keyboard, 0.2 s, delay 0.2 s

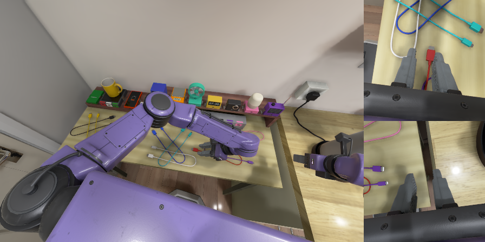R 473 535 166, 7 90 43, 99 0 -17, 28. L 93 613 232, -67 73 17, 25 0 97, 28. Base. Head 16 57. Camera 679, 0 84 54, 100 0 0

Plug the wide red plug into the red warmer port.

L> d1 f2 w3 j1
